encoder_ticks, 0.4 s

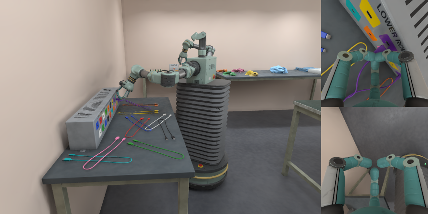R joints 148 71 -120 118 -121 116 24, 420 -410 269, 35 -13 -93, -87 32 -37, 13, tips 0 -14 133, 12 7 133, -12 7 133. L joints 122 98 -116 111 -148 93 17, 403 635 110, 41 38 -83, 74 39 55, 0, tips 0 7 133, 6 -1 134, -6 -2 134. Torso joints 272. Base. Camera -593 1687 487, 50 -81 -30, -85 -52 -2
3727,2856,680,3396,667,3363,2326,13,0,-14,133,12,7,133,-12,7,133,3438,3160,728,3308,361,3109,2247,0,0,7,133,6,-1,134,-6,-2,134,272,0,0,2048

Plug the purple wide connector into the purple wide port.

3728,2856,680,3396,667,3364,2326,13,0,-15,133,12,7,132,-12,7,132,3419,3135,719,3306,330,3117,2261,24,0,-12,116,-21,12,105,21,12,105,272,0,0,2048
